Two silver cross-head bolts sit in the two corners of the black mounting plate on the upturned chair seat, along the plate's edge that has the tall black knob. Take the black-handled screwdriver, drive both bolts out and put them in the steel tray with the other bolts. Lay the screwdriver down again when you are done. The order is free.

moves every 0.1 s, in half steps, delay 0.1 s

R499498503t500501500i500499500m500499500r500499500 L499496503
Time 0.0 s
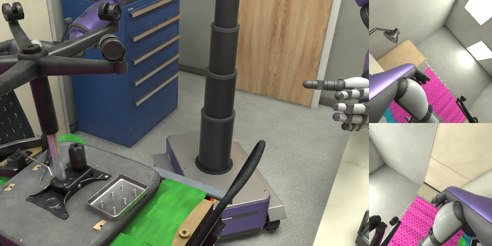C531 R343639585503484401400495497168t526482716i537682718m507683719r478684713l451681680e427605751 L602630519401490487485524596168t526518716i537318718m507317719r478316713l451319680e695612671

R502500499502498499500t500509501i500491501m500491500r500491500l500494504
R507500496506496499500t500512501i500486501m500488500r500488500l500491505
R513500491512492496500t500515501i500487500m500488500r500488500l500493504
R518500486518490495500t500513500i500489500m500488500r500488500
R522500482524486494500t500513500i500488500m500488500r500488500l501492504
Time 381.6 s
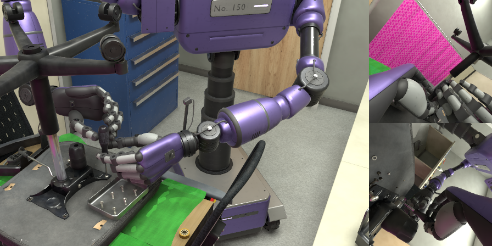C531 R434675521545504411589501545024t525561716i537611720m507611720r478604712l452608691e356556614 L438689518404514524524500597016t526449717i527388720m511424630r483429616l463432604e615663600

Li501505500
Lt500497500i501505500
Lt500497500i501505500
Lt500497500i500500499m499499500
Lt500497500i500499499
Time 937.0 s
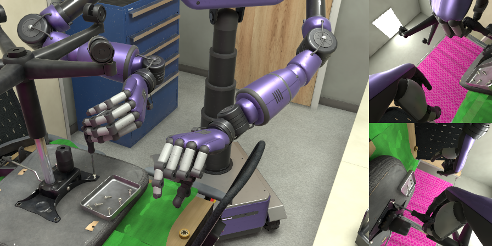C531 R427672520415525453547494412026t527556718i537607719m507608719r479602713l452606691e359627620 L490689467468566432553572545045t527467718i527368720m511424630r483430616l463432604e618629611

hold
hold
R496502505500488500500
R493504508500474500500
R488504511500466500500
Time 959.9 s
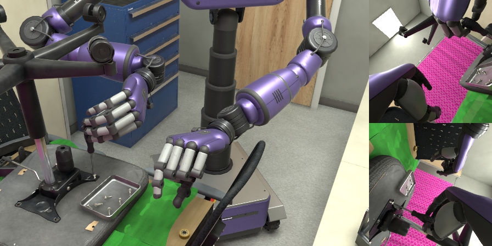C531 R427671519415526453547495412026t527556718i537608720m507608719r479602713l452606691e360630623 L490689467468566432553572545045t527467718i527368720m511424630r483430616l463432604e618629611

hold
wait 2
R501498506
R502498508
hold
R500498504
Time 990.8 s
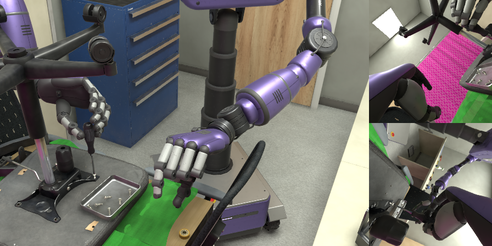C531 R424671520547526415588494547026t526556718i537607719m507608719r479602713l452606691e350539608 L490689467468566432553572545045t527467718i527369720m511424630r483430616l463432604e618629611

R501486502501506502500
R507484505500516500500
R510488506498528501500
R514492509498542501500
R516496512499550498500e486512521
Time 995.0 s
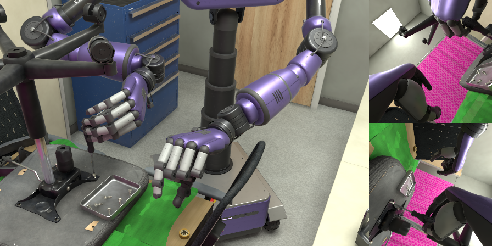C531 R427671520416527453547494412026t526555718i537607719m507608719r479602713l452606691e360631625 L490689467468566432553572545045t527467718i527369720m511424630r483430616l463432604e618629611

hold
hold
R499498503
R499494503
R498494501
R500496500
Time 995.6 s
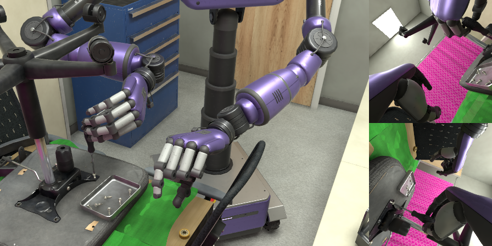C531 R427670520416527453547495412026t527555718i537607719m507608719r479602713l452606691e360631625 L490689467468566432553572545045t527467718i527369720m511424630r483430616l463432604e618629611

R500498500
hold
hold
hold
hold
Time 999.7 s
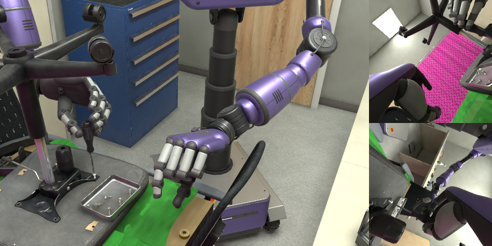C531 R424669518528527408596495527026t526555718i537607719m507607719r479602713l452606691e349534611 L490689467468566432553572545045t527467718i527369720m511424630r483430616l463432604e618629611

R516496514499552498500
R516496514499548498500
R516498509499546498500
R519498506499546498500
R519498506499546498500
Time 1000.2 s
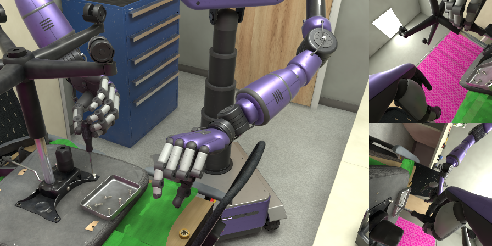C531 R425669519480527406597496478026t526555718i537607719m507607719r479602713l452606691e344545617 L490689467468566432553572545045t527467718i527369720m511424630r483430616l463432604e618629611

R518496504499542498500
R515496503499536498500
R512496501498530496500
R509498500498528496500
R508498498497530499500e502644526
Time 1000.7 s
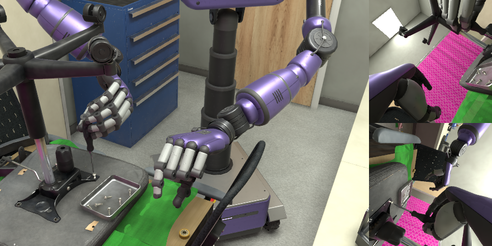C531 R426669520447528420583496444026t526555718i537607719m507607719r479602713l452606691e341572620 L490689467468566432553572545045t527467718i527369720m511424630r483430616l463432604e618629611

R508496498497530499500 Le486494499
R506498499497534499500
R508496498496532500500
R507498496496530500500
R507498496497530499500
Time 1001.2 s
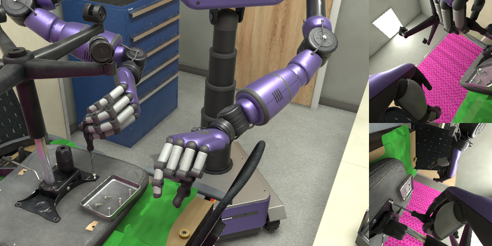C531 R426669520425527439562496422026t527555718i537607719m507607719r479602713l452606691e349611627 L490689468468566432552572545045t527467718i527369720m511424630r483430616l463432604e618628610

R508500494497530499500
R507502496498526501500
R504504500498514501500
hold
hold
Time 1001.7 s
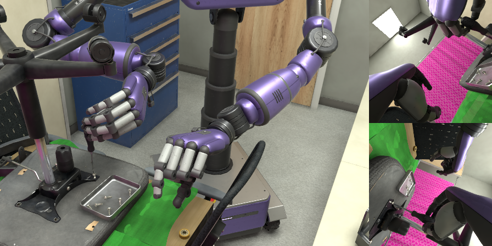C531 R427670519415527454546495411026t527555718i537607719m507607719r479602713l452606691e361633627 L490689467468566432553572545045t527467718i527369720m511424630r483430616l463432604e618628610

R499500503
hold
Rt502527492m501492497
hold
hold
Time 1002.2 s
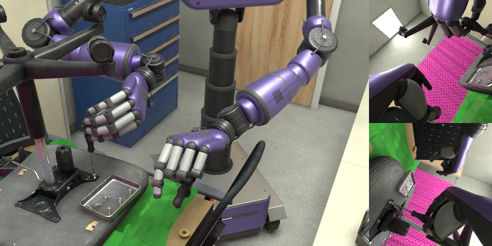C531 R427670519416527453547495412026t526555718i537607719m507608719r479602713l452606691e360633627 L490689467468566432553572545045t527467718i527369720m511424630r483430616l463432604e618628610

hold
R498500505
R498502505
R500504504
hold
R499502503
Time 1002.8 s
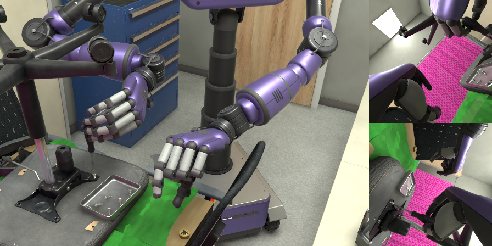C531 R427671520416527453547495412026t526555718i537607719m507608719r479602713l452606691e360633627 L490689467468566432553572545045t527467718i527369720m511424630r483430616l463432604e618628610

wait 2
R499498503
R498494501
R500494500
R501494497
hold
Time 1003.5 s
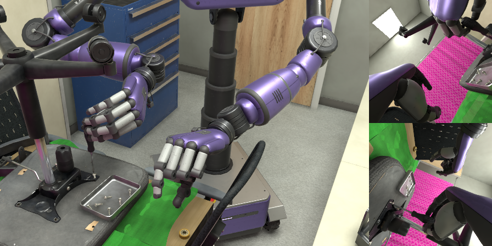C531 R427670519416527453547495412026t526555718i537607719m507608719r479602713l452606691e361633627 L490689467468566432553572545045t527467718i527369720m511424630r483430616l463432604e618628610

hold
hold
R499500503
hold
R498504501
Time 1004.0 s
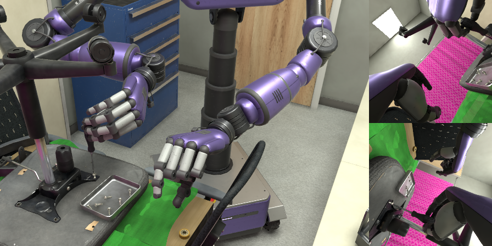C531 R427670519416527453547495412026t526555718i537607719m507608719r479602713l452606691e361633627 L490689467468566432553572545045t527467718i527369720m511424630r483430616l463432604e618628610

R498506501
R499504503
hold
Rt504527492
hold
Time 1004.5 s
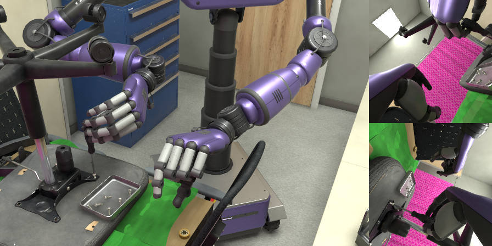C531 R427671519416527453547495412026t526555718i537607719m507608719r479602713l452606691e361633627 L490689467468566432553572545045t527467718i527369720m511424630r483430616l463432604e618628610

R497500504500498500500
R496502505500488500500
R493504508500476500500
R490504512500468500500e444398496
R490502512500466500500
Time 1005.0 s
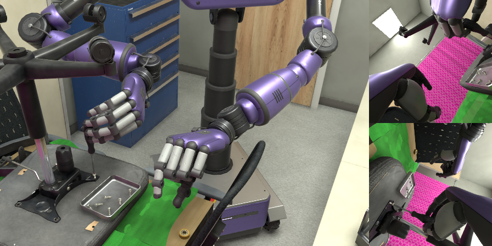C531 R427671519422527444557495418026t526555718i537607719m507608719r479602713l452606691e352618628 L490689467468566432553572545045t527467718i527369720m511424630r483430616l463432604e618628610

R489502508500466500500
R487502509502468499500
R487502509502468499500
R486502508503468501500
R487502505503468501500
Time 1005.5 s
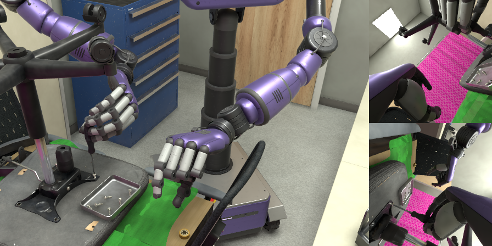C531 R427671520444526421580494441026t525555718i537606719m507608719r479602713l452606691e341579622 L490689468468566432553572545045t527467718i527369720m511424630r483430616l463432604e618628610

R487502505503468501500
R485502506501466502500
R480502506501460502500e511408483
R480502504501454502500e512416489
R478502501501452502500t506527492m500491496
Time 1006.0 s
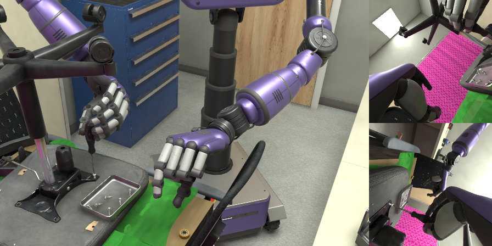C531 R426671520477526406596494475026t525555718i537606719m507608719r479602713l452606691e345547615 L490689467468566432553572545045t527467718i527369720m511424630r483430616l463432604e618629610

R477502499501454502500
R478502498501454502500
R482502496502454504500
R481502494502456504500
R483502493501458502500
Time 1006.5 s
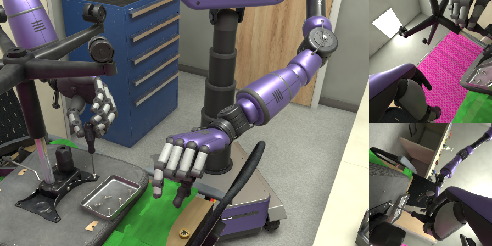C531 R425671520523526406597494522026t525555718i537606719m507608719r479602713l452606691e349536611 L490689468468566432553572545045t527467718i527369720m511424630r483430616l463432604e618628610

R486502494501464502500
R488500495499474503500
R495492498499488503500
R501486502500502500500
R506484503500514500500
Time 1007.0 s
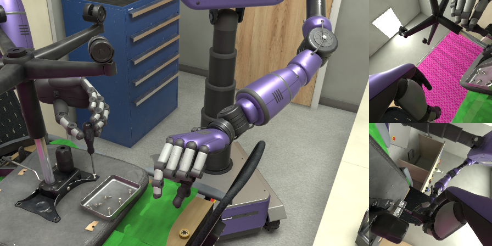C531 R424670519547527416588495547026t526555718i537607719m507607719r479602713l452606691e350537608 L490689467468566432553572545045t527467718i527369720m511424630r483430616l463432604e618628610

R508490507500524500500
R512492510498540501500
R515496510498550501500
R518496513500552500500e484522522
R518496513499550498500e481538519
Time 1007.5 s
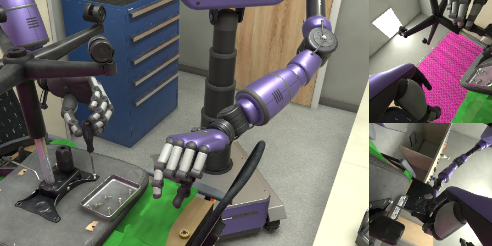C531 R424669519516527405599496515026t527555718i537607719m507607719r479602713l452606691e348534613 L490689467468566432553572545045t527467718i527369720m511424630r483430616l463432604e618628610

R516498509501548497500e481556515
R517498507499546498500
R517496507499546498500
R518496504498544496500
R515498503498538496500
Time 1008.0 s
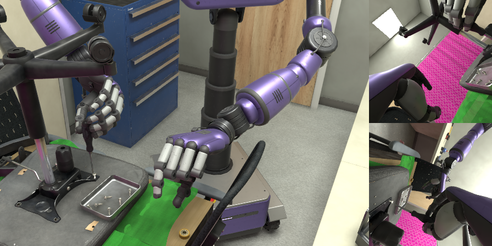C531 R425669520469527409594496467026t527555718i537607719m507607719r479602713l452606691e343553618 L490689467468566432553572545045t527467718i527369720m511424630r483430616l463432604e618628610

R513498500499532498500
R511496499499532498500
R511496499497532499500
R510496497497532499500
R510498497496530497500e528660519
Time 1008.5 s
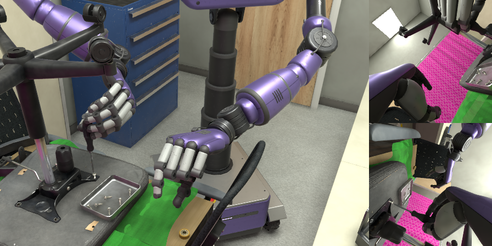C531 R426669520440528425577497437026t527555718i537607719m507607719r479602713l452606691e343587622 L490689467468566432553572545045t527467718i527369720m511424630r483430616l463432604e618628610

R509498495497530499500
R507498496496532500500
R508498494496532500500
R506500494498534501500
R505502497498526501500
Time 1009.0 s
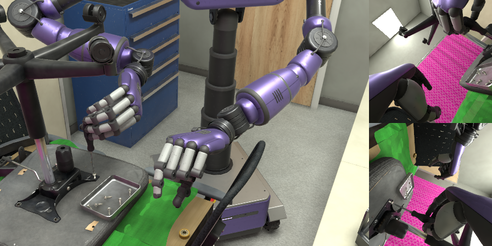C531 R427669520420528447554496416026t527555718i537607719m507607719r479602713l452606691e356624624 L490689467468566432553572545045t527467718i527369720m511424630r483430616l463432604e618629610

R504504500
hold
hold
hold
Rt503527492m500493497
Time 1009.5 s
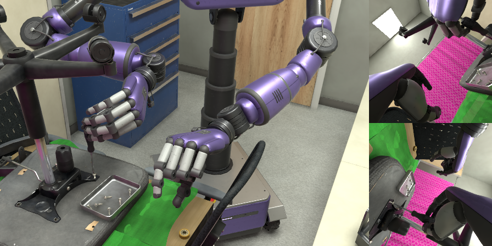C531 R427670519416527454547495412026t527555718i537607719m507607719r479602713l452606691e360630624 L490689468468566432553572545045t527467718i527369720m511424630r483430616l463432604e618628610

hold
R500500504
R501500506
R500502504
R499504503
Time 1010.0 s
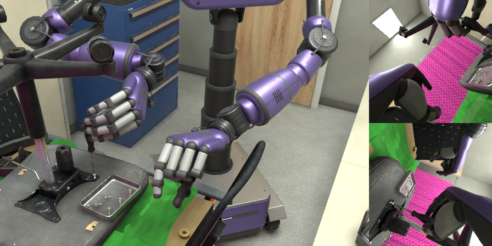C531 R427670520416527454547495412026t527555718i537607719m507607719r479602713l452606691e360630624 L490689467468566432553572545045t527467718i527369720m511424630r483430616l463432604e618629610

R499506503
hold
hold
hold
hold
R497498504
